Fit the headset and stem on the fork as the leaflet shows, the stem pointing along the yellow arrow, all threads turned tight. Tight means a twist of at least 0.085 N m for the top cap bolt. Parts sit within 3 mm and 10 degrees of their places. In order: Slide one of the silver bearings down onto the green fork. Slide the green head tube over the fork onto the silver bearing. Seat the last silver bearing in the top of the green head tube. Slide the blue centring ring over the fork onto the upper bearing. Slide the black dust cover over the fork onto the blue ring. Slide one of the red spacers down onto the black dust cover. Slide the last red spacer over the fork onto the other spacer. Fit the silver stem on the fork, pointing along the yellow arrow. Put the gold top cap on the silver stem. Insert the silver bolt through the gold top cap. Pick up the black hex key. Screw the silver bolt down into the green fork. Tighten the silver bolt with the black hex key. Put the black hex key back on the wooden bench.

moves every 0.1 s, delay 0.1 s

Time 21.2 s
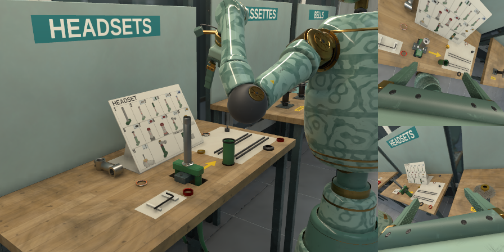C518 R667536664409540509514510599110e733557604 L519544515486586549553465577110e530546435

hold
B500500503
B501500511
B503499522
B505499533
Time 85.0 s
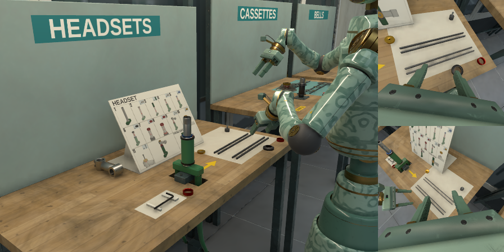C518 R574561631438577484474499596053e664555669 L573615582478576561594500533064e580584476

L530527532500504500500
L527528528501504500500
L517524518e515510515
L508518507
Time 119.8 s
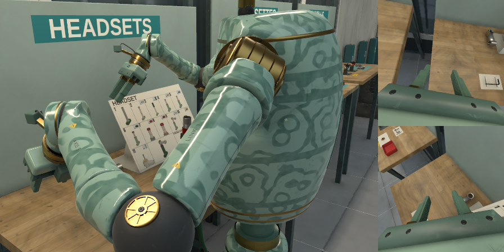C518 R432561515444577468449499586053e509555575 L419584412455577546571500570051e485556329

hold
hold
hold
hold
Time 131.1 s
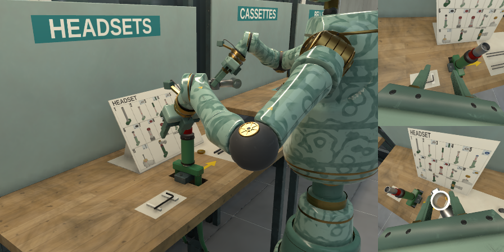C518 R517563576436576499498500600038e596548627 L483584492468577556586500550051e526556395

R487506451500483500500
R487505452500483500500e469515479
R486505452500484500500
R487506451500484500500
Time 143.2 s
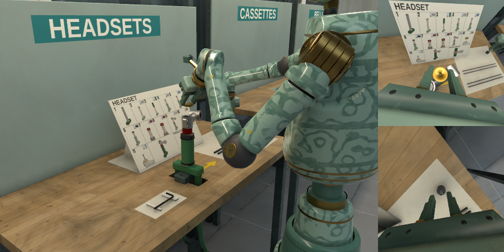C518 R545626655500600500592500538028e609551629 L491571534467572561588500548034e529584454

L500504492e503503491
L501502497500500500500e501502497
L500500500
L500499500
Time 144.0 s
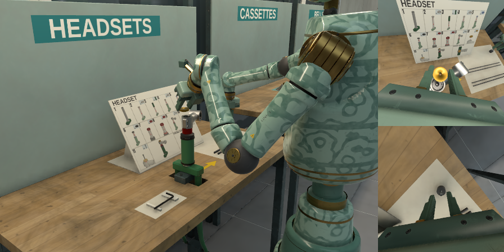C518 R545627656500600500592500538028e609552629 L491572529466571562588500548034e531586449

R501508500 L506505489
R501504500 L504505494
R500501500500500501472 L501506498
L500506500
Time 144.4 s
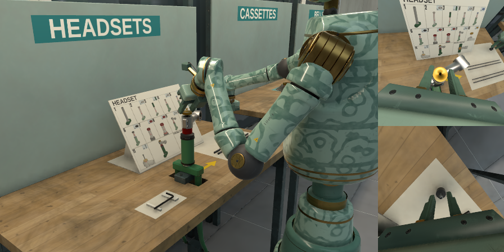C518 R545630655500600500592500538028e608553628 L493575525466571562588500548034e533587446

R500499500500500500500 L500505500e506503500
hold
hold
hold
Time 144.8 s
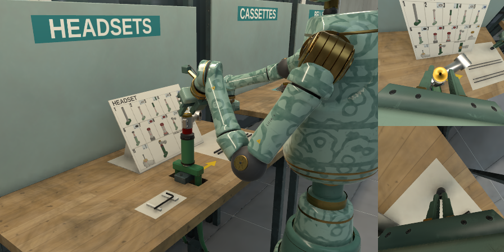C518 R545630655500600500592500538008e608553628 L493576525466571562588500548034e534588446

hold
hold
L500500500500500500516
hold
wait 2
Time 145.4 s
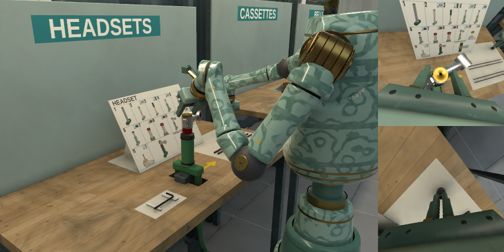C518 R545630655500600500592500538008e608553628 L493576525466571562588500548050e534588446

L501495499500500500508
L501487499
L502483502499503500500
L504484508497508500500
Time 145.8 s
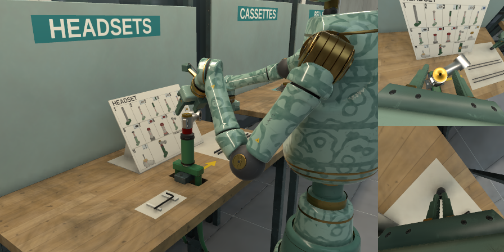C518 R545630655500600500592500538008e608553628 L494573525467571562588500547058e531586447

L505490512495512500500e482486513
L506497514493515499500e485487513
L508502514493517499500e487487512
L508503514493518500500e489487512
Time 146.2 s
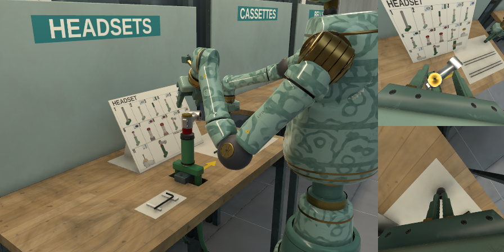C518 R545630656500600500592500538008e608553628 L496570531479577560596503529058e523580452

L508504514493517500500
L508503515493517499500
L507503514493517499500
L507503514493517500500
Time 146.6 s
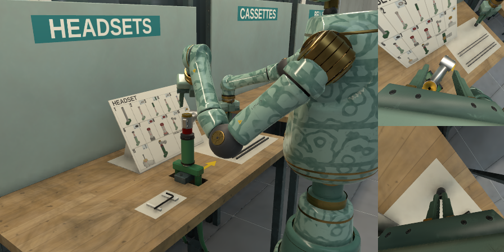C518 R545630656500600500592500538008e608553628 L499572538496583555600503502058e518573458

L507504513493517500500
L507504513493517500500
L507504512494515500500e497489519
L505506509495513500500e500493516
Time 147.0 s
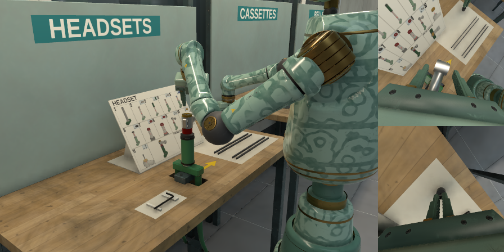C518 R545630655500600500592500538008e608553628 L502574544511589544596501473058e515567465

L503511505496509500500e504500510
L502518502e509509504
L501521501
L500518500
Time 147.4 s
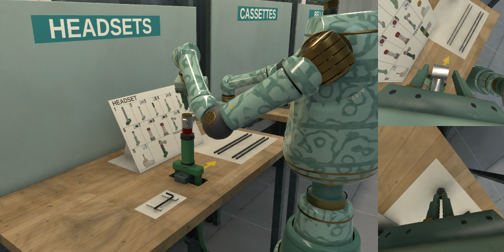C518 R545630656500600500592500538008e608553628 L502580546515591539594500466058e518570468

L500513500
hold
hold
hold
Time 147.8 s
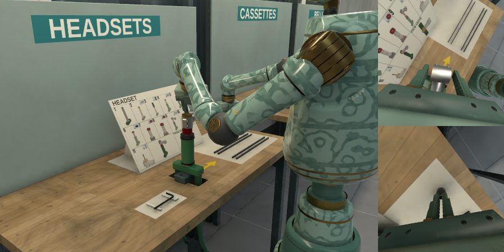C518 R545630656500600500592500538008e608553628 L502585546514591539594500466058e520572468

L500500499500500500480
hold
hold
hold
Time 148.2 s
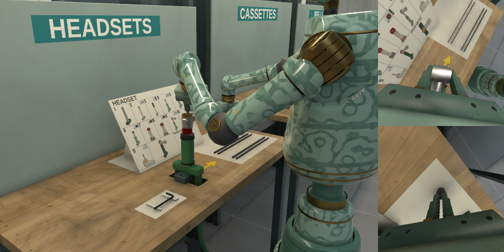C518 R545630656500600500592500538008e608553628 L502585546515591539594500466040e520572468

L502500499500502500500
L505500497500507500500
L508500496500511500500
L509500495500513500500
L509500494500513500500
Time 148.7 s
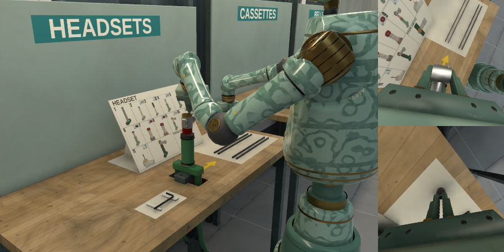C518 R545630656500600500592500538008e608553628 L505585545519591538589500455040e519571467

L508500494500512500500
L506499496500509500500
hold
L501500499500501500518
